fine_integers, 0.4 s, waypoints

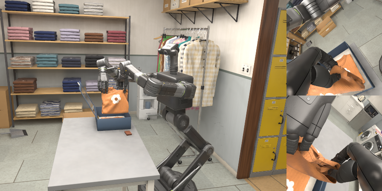R 522 -107 282, 1 5 -100, 22 98 5, 4, tips 15 35 125, 23 53 127, 4 55 126, -12 47 122, -28 49 109. L 386 -79 282, 2 5 -100, 15 99 5, 5, tips 16 -37 124, 23 -56 126, 4 -57 126, -13 -51 122, -27 -51 109. Base. Camera 999 1540 713, -42 -87 -26, -91 42 4
52164,-10691,28231,3414,31211,802,359,1545,3542,12521,2317,5297,12651,354,5506,12613,-1248,4739,12172,-2758,4930,10907,38592,-7938,28179,2373,31199,835,508,1631,-3653,12440,2270,-5615,12588,410,-5708,12631,-1331,-5084,12231,-2728,-5052,10931,0,0,0

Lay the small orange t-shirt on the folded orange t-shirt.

52253,-10341,28222,3401,31211,748,0,1847,6714,11099,1914,3416,11858,405,4527,12127,-1225,4778,12128,-2746,4965,10907,38674,-7593,28182,2364,31195,788,0,1808,-6511,11206,2006,-3926,11872,467,-4587,12103,-1259,-4915,12124,-2722,-5047,10931,-265,-548,-23
